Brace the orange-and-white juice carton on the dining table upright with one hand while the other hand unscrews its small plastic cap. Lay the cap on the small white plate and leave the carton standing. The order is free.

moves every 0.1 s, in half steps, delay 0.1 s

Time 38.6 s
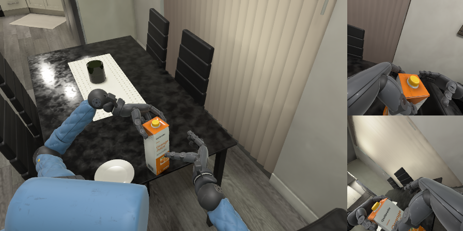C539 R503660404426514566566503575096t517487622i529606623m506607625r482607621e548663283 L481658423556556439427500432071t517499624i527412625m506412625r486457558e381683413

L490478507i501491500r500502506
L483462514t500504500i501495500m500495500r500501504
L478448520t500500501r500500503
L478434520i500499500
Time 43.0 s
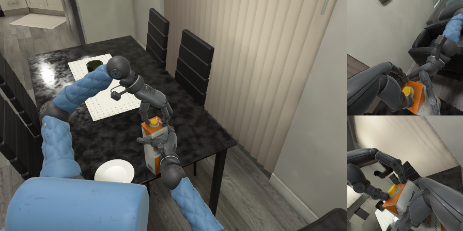C539 R478663424426514566567503574096t517490623i529603625m506603625r482603621e527668304 L482648421500600500400500506038t517480624i526426625m506426624r487460567e395642426

hold
hold
Li500501499
Rt500501500 Lm500499500
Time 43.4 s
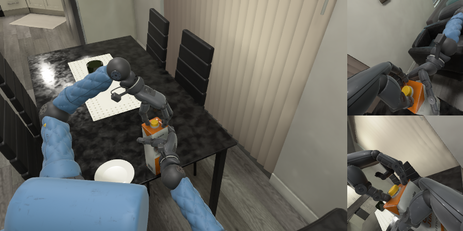C539 R478663424426514566567503574096t517490623i529603625m506603625r482603621e527668304 L482648421500600500400500506038t517480624i526425625m506426624r487460567e395643426

hold
Rt500504501i500498500m500499500r500499500 Lt499501500
Rt500507501i499495500m500496500r500495500 L499496498
Ri500495500m500496500 L499488498t499502500
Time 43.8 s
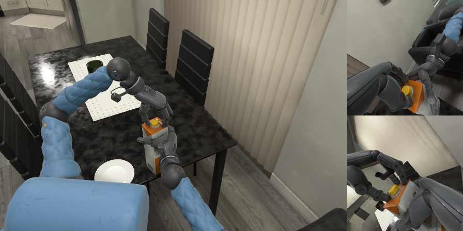C539 R478663424426514566567503574093t517493623i529601625m506603625r482602621e527668304 L482648421500600500400500506037t517480624i526427624m506426624r487460567e395642426

Rt500505500i500496500m500495500r500495500 L498488497
Rt500497500i500495500m500495500r500495500 Lt500501500
Ri500495500m500495500r500495500 Lt501500500
Ri500496500m500495500r500495500
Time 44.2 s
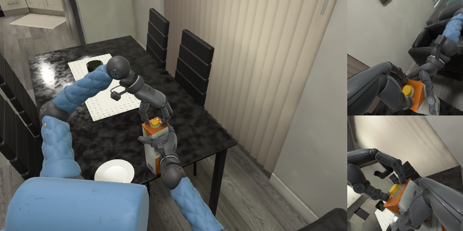C539 R478663424426514566567503574083t517496624i528594625m506596625r483595621e527668304 L482647421500600500400500506039t516481624i526427624m506426624r487460567e395642426

Rt500499500i500495500m500495500r500495500 L500496497500514500500t500499500
Rt500499500i500495500m500495500r500495500 L500496497500534500500
Ri500495500m500495500r500501500 L499496498500554500500
Rt500499500i500495500m500495500r500501500 L498496497502566499500
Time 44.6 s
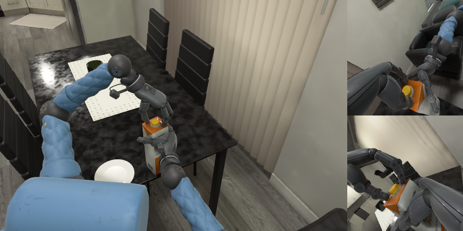C539 R478663424426514566567503574082t517492623i527588625m506590625r483591621e527668304 L482647421499600500403500523038t517481624i526427624m506426624r487460567e396640426

Ri500501500m500495500 L499496496502564499500e529480507
Rm500495500 L500498497500552500500
Rt500504501i500498500m500499500 L499498498500532500500
R498496497t500523504i499487500m500495499r500497500
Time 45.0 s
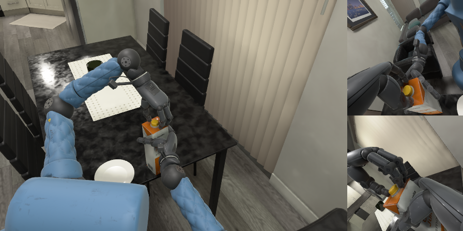C539 R478663424426514566567503574080t517491623i527588625m506585625r483593621e527668304 L482647421500600500421500561038t517480624i526427624m506426624r487460567e401637427

R498498497t501541502i498478498m500490498r500495500 L498496497
R498500497t502547499i498474496m500486497r500493500
R499504498t501539498i498473496m500484497r501492500
R500506497t501534496i498472495m500483496r501492500
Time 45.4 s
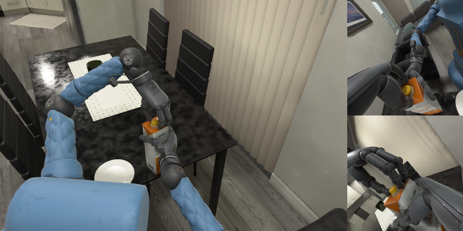C539 R478663424426514566567503574057t518511626i527584624m506585625r484590621e527668304 L482647421500600500422500563038t517480624i526427624m506426624r487460567e401636427

Rr501492500
hold
hold
L500500497t500498500m500501500
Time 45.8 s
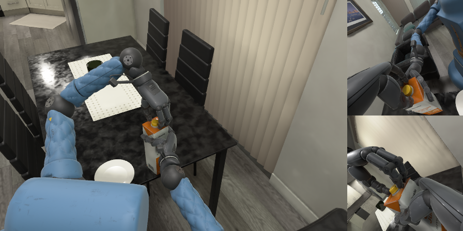C539 R478663424426514566567502574053t518514626i527583624m506584624r484589621e527668304 L482647421500600500422500563038t517480624i526427624m506426624r487460567e401636427

L499502496t500495500i500503500m500505500
hold
L499498498t500495500i500503501m500505500
Rt499529496i498474496m500484497r501492500 Lt500495500i500503501m500505500
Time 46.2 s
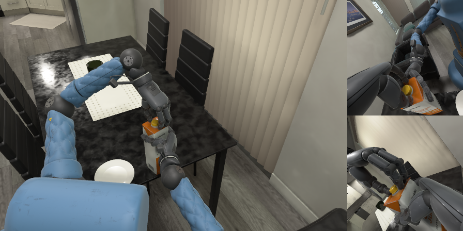C539 R478663424426514566567502574053t518514626i527583624m506584624r484589621e527668304 L482648421500600500422500563031t517477624i526429624m506430624r487460567e401637427

Lt500495500i500504500m500505500
Lt500495500i499506500m500505500
Lt500497500i499506500m500505500
Lt500500499i499505500m500505500
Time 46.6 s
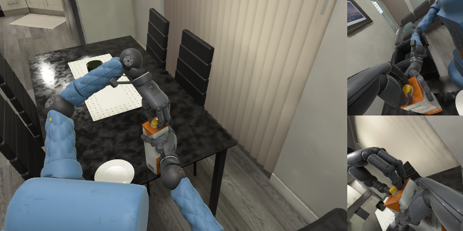C539 R478663424426514566567502574053t517514625i527582624m506583625r484589621e527668304 L482648421500600500422500563023t517474624i525434625m506436624r487460567e401637427

Li500501499m500505500
R502506499 Lt501490498i500506499m500503499
Lt503472492i499513496m500509495r500500497
Lt505459482i498520492m500516491
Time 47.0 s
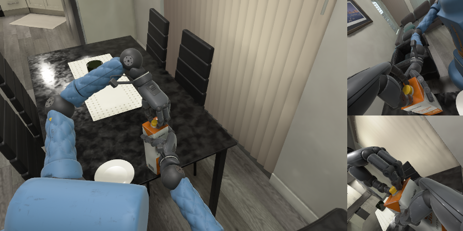C539 R478663424426514566567502574053t517513625i527582624m506583625r484589621e527668304 L482648421500600500422500563020t517474624i525436625m506439624r487460567e401637427

Lt506456478i498524490m500518490r500500497
Lr500500497
Lm500518491r500500497
L499500496501494502500r500500497
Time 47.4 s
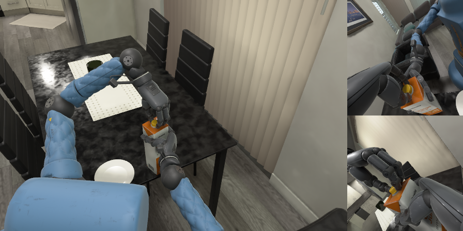C539 R478663424426514566567502574053t517513625i527582624m506583625r484589621e527668304 L482648421500600500422500563017t515471623i525436625m506440624r487460562e401637427

L497500492501458502500r500500497
Rt498530497i498475496 L495500489501418502500
R500506500 L495500489501400502500t510458479m500519490r500499497
L500500490501396502500
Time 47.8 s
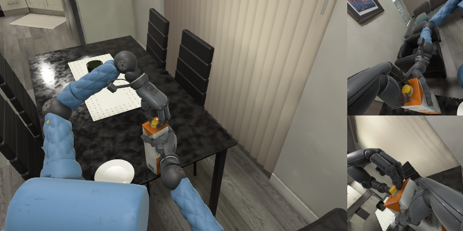C539 R478663424426514566567502575054t516513625i527582624m506583625r484589621e527668304 L482648420500600500404500527016t508471622i525439624m506439624r487460559e396642426

L501500492500422500500t519458479i498520491m500521489
L499500496502464499500t523458479i499518492r500499499
L498498497t525457479i499516493
hold
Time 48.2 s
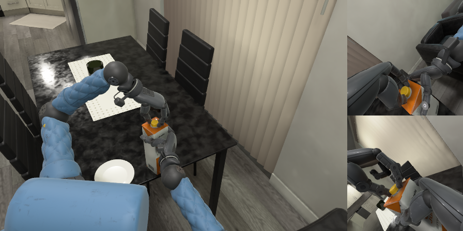C539 R478663424425514565566502575054t516512626i527582624m506583625r484589621e527668304 L482648420500600500401500485014t503470621i525442623m506438624r487458557e395643426

L499498496498496501500t526456478r500499500
L499498496498488501500
Rt501531496r500492500 L503498493501476502500t527456477i499517492
L501498492501476502500
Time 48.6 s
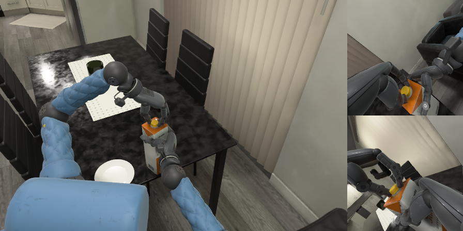C539 R478663423425514565566502575054t515512625i527581624m506583625r484589621e528668304 L482648420500600500402500480014t504470622i525441624m506439624r486457557e395642426

hold
L501498494498492501500
Rt503531497i499477496r500492500
L500500493500496500500t525456477i498521492m500519490
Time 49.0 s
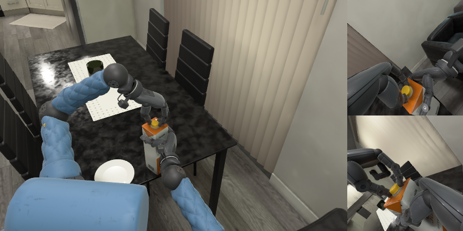C539 R478662423425513565566502575053t515512625i527580624m506581625r484587621e528668304 L482648420500600500404500473014t507470622i525439624m506440623r486457557e395641426

L500500493500488500500
L503500491500474500500
L503500491500474500500
hold
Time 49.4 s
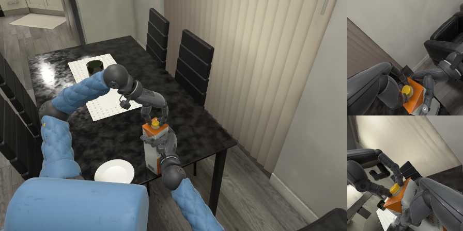C539 R478662423425513565566502575053t515511625i527579624m506581625r484587622e528669303 L483648420500600500407501463013t507470622i525439625m506441623r486457557e395640426

Rt504534496i498479496m500490497r500494499 Lt514460480m500515492
hold
L502500489500498503500
L502500489500490503500
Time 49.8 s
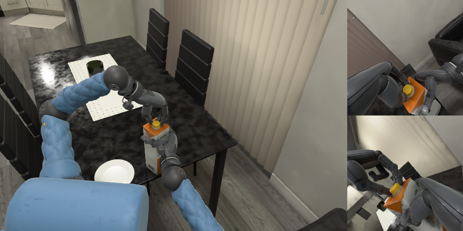C539 R478662423426512566567501575052t515512625i527579624m506581625r484587621e528670303 L483647420501600500408501460009t505466621i525438625m506444622r486457557e396640426

L504500488500478503500
L504500488500478503500t517465482i498521490
hold
hold
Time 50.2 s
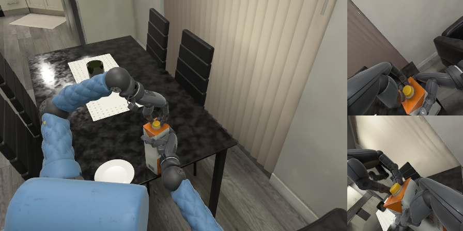C539 R479662423426512566567501574052t515512625i527579624m506581625r484587621e528670303 L484648420500600500414500449005t502463619i525440624m506444622r486457557e396638426

L500500490500498500500
L504500488498486501500
L505500489500476503500
L505498489500482503500
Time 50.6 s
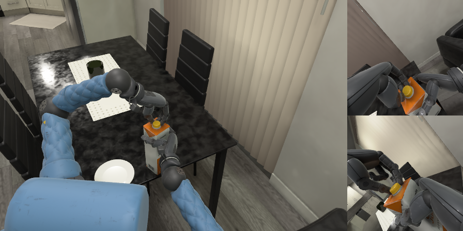C539 R479662423426512567567502574052t515512625i527579624m506581625r484587621e528670303 L484648420500600500418500443003t500462619i525441624m506444622r486457557e397636426

L502498489
Lt520469485i499518492
hold
L500498490t519471487i499517493
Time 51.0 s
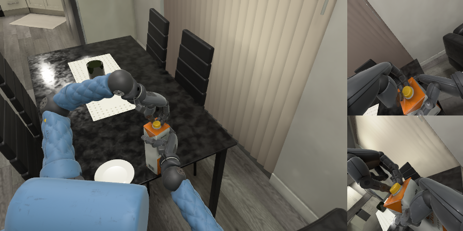C539 R479662423426512567567501574052t516512625i527579624m506581625r484587621e528670303 L484648420500600500421500439000t499460618i525442623m506445622r486457557e398635426

L493496497t517480493i499510496m500506496r500501502
L487494502t516500503i500496500m500493501r500501505
L488494501t513516505i501487501m500484502r500502509
Lt511520505i501487501m500483503r500502507
